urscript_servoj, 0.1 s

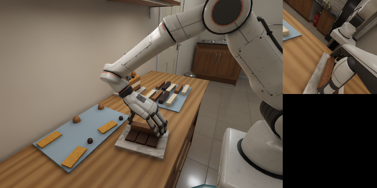R joints -11 36 91 -39 111 145, 511 52 58, -2 -5 -100, -98 -20 2, 136, tips 21 -21 172, 30 147 177, 6 144 178, -17 142 173, -39 139 150. Torso joints 537. Base. Camera 261 506 509, 46 -75 -47, -85 -52 -1
servoj([-0.1877, 0.6255, 1.5914, -0.6739, 1.9438, 2.5228])
rq_move(0)
set_thumb([0.021, -0.021, 0.172])
set_index([0.030, 0.147, 0.177])
set_middle([0.006, 0.144, 0.178])
set_ring([-0.017, 0.142, 0.173])
set_little([-0.039, 0.139, 0.150])
set_torso([0.537])
set_base([0.000, 0.000, 0.0000])

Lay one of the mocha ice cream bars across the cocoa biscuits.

servoj([-0.1877, 0.6245, 1.5946, -0.6704, 1.9378, 2.5258])
rq_move(12)
set_thumb([0.021, -0.018, 0.173])
set_index([0.030, 0.145, 0.178])
set_middle([0.006, 0.143, 0.178])
set_ring([-0.017, 0.141, 0.173])
set_little([-0.040, 0.142, 0.149])
set_base([0.000, 0.000, 0.0001])
